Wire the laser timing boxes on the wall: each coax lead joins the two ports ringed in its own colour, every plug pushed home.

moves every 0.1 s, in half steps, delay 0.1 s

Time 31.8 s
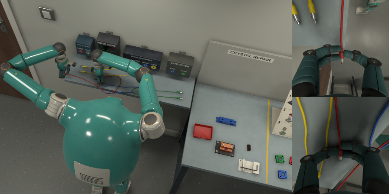C557 R444907546500600500527500404003t500489627i512508629m488510629e511844512 L393896548500600499479500402003t500514630i512494631m488493631e336829499

R501424506500516500500t500521484m500480488 L507440533502504500500
R502408510500528500500e500444502 L510428539502508500500
R504408509500536502500e502444502 L512432536504514501500
R510416508502536502500 L514448528509522502500
R518430506504536501500 L514468519511528502500
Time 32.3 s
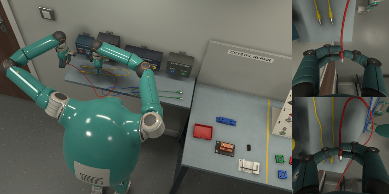C557 R445886548499600501505501400003t500489628i512508629m488510630e511833513 L395880557500600502471502404003t500514630i512494631m488493631e340827504

R523444503506536501500 L511482512511530502500
R529454500508536500500 L510488508511530502500
R533460499508534500500t500522483i500481488m500480487 L510488508511530502500
R535464499508534500500 L510488508510532500500
R535466499510536500500 L510488508510532500500
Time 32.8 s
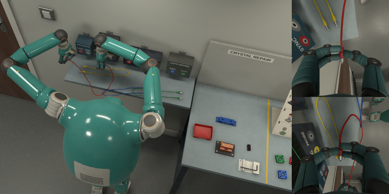C557 R452872549500600508472508404003t500489628i512508630m488510630e518825513 L399875560501599512445511417003t500514630i512494631m488493631e341826505

R535470499508536500500 L510490506509530502500
R535476499506536501500 L510490506509530502500
R533486499504536501500e530486496 L512492508506530501500
R533494499503536503500 L512494508505530503500
R533502499499536504500 L513496505503532503500
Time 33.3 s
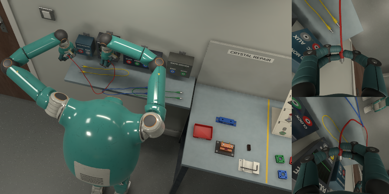C557 R460866548503599515445514418003t500489629i512508630m488510630e527820512 L401872562504598519426516435003t500514630i512494631m488493631e340826504

R533506499499536504500 L513500505501532504500e506496507
R530506498499536504500 L513500505499532504500e508498510
R531506500499536504500 L513500505497532507500
R531508500497536507500 L513502503497532507500
R533508499497536507500 L513504503497530507500
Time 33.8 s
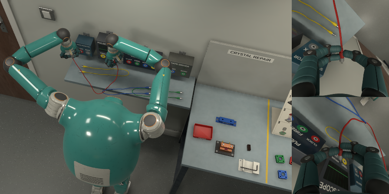C557 R469867548504599514420511441003t500489629i512508630m488510630e535821511 L405872563505598518409512460003t500514630i512494631m488493631e343826507

R532508497499536504500 L513502505497530507500
R533506499499536504500 L513502505499532506500
R531508500499536504500 L513502503499532506500
R531510500497536505500 L511504504497530507500
R529514500497534505500 L511506506495530505500
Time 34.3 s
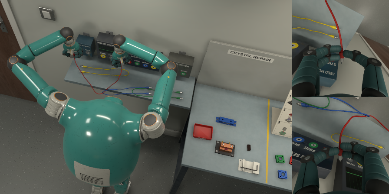C557 R478869548503599511403506475003t500489629i512508630m488510630e543824510 L409872564504599515401505491003t500514630i512494631m488493631e346828512

R527520502495534505500 L512510508493532506500
R524526505493536506500 L512514508493530506500
R522532506491536504500e514514497 L510518508491530504500
R518538506491530504500 L508524509489528504500
R512538510493524504500 L506532511491524504500
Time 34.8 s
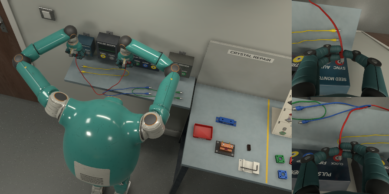C557 R485876549501600504400501507003t500489629i512507630m488510630e548828508 L411876566502600507402501519003t500514630i512494631m488493631e351831516

R509538512494516501500 L507534513493516504500
R506534511498508500500 L504534511497508503500
R504526507500504500500 L502524508498504500500
L501512504
hold
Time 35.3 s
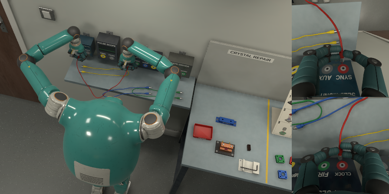C557 R487884551500600501402500518003t500489629i512507630m488510630e549833509 L413884569501600502405500530003t500514630i512494631m488493631e355836520

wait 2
R500500502 L500500502
R499502506 L499500506
R500502508498500500500 L500500510
R498502509 L501500512
R498500511498502500500 L501500512502500500500
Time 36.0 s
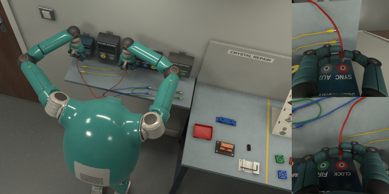C557 R487885552500600501402500518003t500489629i512507630m488510630e548834509 L413884570501600502405500530003t500514630i512494631m488493631e355836520

R498500511 L498500511
R498500511 L500500510
R500500510 L502500510
R503500512 L503500512
R504500511 L503500512
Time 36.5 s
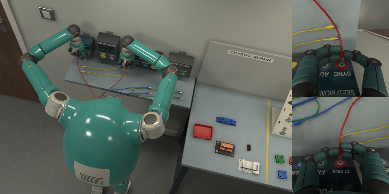C557 R486885555500600500402500519003t500489629i512507630m488510630e546833509 L413884573501600503405500530003t500514630i512494631m488493631e357836521

R504500511 L503498512
R505500513 L503498514
R506500517 L506498517
R506500519 L506498519
R507500521 L505500522
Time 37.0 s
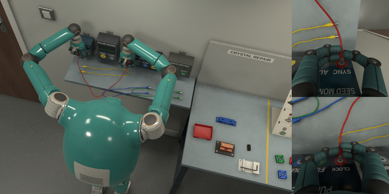C557 R487884556500600499402500519003t500489629i512508630m488510630e544833510 L413884575501600502405500530002t500513630i512494631m488493632e358837523

R507500525 L505500525
R508500529 L508498529
R509502533 L509498533
R502504510 L502504510500500500500
R504504507 L501504504
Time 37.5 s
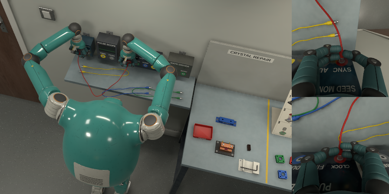C557 R487884558500600499402500518003t500489629i512508630m488509630e543833510 L413884576501600502405500530002t500513630i512494631m488493632e360837524

hold
hold
hold
hold
R504502507 L503502503502500500500
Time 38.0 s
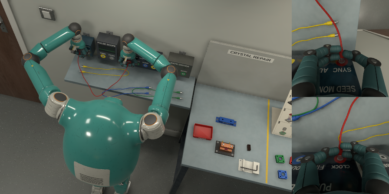C557 R487884558500600500402500519003t500489629i512508630m488510630e544833510 L413884576500600502405500530002t500513630i512494631m488493632e359837524

R502502502 L502500498
R501502494 L498500490
hold
hold
R502502500 L501502496
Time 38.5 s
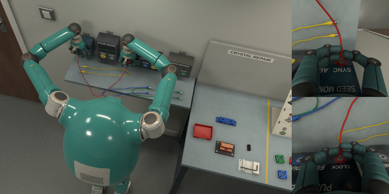C557 R487884558500600500402500519003t500489629i512508630m488510630e545833510 L413884576501600503405500530002t500513630i512494631m488493632e358837523

R503502503 L502502500
L502502502
R503502503
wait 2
L500502502
L501502506
L503500512
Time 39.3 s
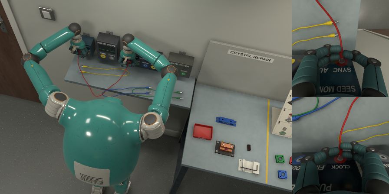C557 R487884558500600500402500519003t500489629i512508630m488510630e544833510 L413884576501600502405500530002t500513630i512494631m488493632e359837523

L503500516
L504500520
L505500525
L506500529
R501502506 L501502504500500500500
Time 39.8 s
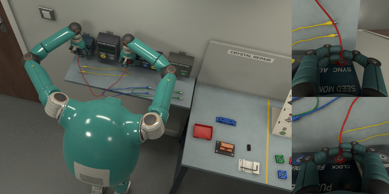C557 R487884558500600500402500519003t500489629i512507630m488510630e544834510 L413884576500600501405500530002t500513629i512494631m488493632e360837524

L501502504502500500500
hold
R503502505
R503502505
hold
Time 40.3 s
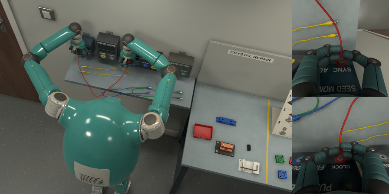C557 R487884558500600500402500519003t500489629i512508630m488510630e544833510 L413884576500600502405500530002t500513630i512494631m488493632e360837524

L503502505502500500500
L502502500
L500502492
L500502490500500500500
hold
L501502496
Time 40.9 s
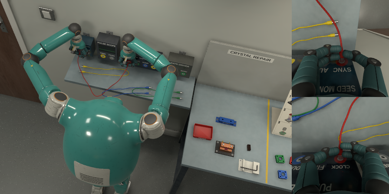C557 R487884558500600499402500519003t500489629i512508630m488510630e544833510 L413884576501600503405500530002t500513630i512494631m488493632e358837523

L502502500
L502502502
hold
hold
R500500502
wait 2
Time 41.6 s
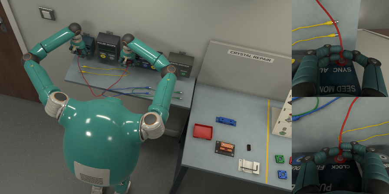C557 R487884558500600500402500519003t500489629i512507630m488510630e544833510 L413884576500600502404500530002t500513630i512494631m488493632e359837523

hold
R500500500
hold
Rt500523481i500480486m500479486
hold
Rt500523482 Li500521485m500523483
Rt500518487i500486490m500484490 Lt500481486i500515489m500517488
Rt500505496i500498497m500496497 Lt500493495i500502496m500503495
Rt500494501i500508500m500506500 Lt500503499i500490499m500492498
Rt500492501i500510500m500507500 Lt500505501i500488500m500490499
Rt500492501i500510501m500507500 Lt500506501i500488501m500490499
Rt500496500i500505501m500504500 Li500494501m500495500
Rt500499500i500501500m500501500 Li500499500
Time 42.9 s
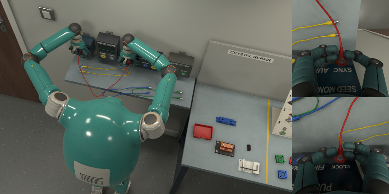C557 R487884558500600500402500519014t500483630i512515630m488515630e544833510 L414884576501600502405500530014t500517629i512486630m488486631e359837523

R500498500t500501500 L500496500t500500499
R502484498 L504474491500502500500t500499500
R505466495500502500500 L511450477500506500500
R511458477502506502500 L528446451500514500500t500499500
R519460457504512501500 L546460427498522498500
